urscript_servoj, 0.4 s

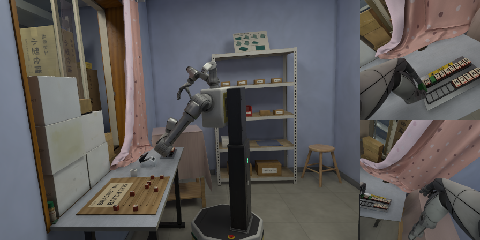R joints 87 90 -42 133 -84 93 -114, 407 -242 483, 0 0 -100, 100 0 0, 104, tips 9 -10 133, 25 112 135, 7 113 135, -11 113 131. L joints 34 29 -64 130 17 -106 105, 470 37 94, -12 -26 -96, -92 -33 21, 8, tips 16 -35 134, 17 -68 135, 7 -49 67, -11 -46 60. Torso joints 732. Base. Camera -474 1725 598, 43 -89 -14, -90 -42 -7
servoj([1.5265, 1.5731, -0.7257, 2.3166, -1.4748, 1.6204, -1.9850]) # right
rq_move(0) # right
set_thumb([0.009, -0.010, 0.133]) # right
set_index([0.025, 0.112, 0.135]) # right
set_middle([0.007, 0.113, 0.135]) # right
set_ring([-0.011, 0.113, 0.131]) # right
servoj([0.5865, 0.5076, -1.1155, 2.2715, 0.2981, -1.8528, 1.8334]) # left
rq_move(236) # left
set_thumb([0.016, -0.035, 0.134]) # left
set_index([0.017, -0.068, 0.135]) # left
set_middle([0.007, -0.049, 0.067]) # left
set_ring([-0.011, -0.046, 0.060]) # left
set_torso([0.732])
set_base([0.000, 0.000, 0.0000])

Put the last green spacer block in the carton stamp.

servoj([1.5269, 1.5711, -0.7260, 2.3183, -1.4753, 1.6201, -1.9813]) # right
servoj([0.6589, 0.3321, -1.1519, 2.1200, 0.2973, -1.8591, 1.8798]) # left
rq_move(255) # left
set_thumb([0.016, -0.054, 0.128]) # left
set_index([0.020, -0.051, 0.129]) # left
set_base([0.000, 0.000, -0.0001])
